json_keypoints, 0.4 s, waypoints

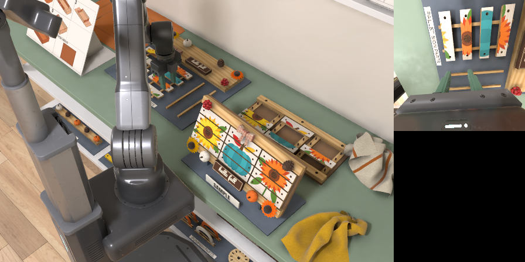R 400 345 86, 1 -1 -100, 99 12 1, 40. Base. Camera -300 -776 1229, 40 55 -73, 79 -61 -2
{"arm": {"points": [399.1, 346.8, 205.9, 370.5, 341.9, 85.7, 429.9, 348.8, 86.2]}, "base": [0.0, 0.0, 0.000]}

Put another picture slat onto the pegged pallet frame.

{"arm": {"points": [371.0, 407.8, 192.1, 342.0, 404.0, 72.0, 401.5, 410.4, 72.3]}}
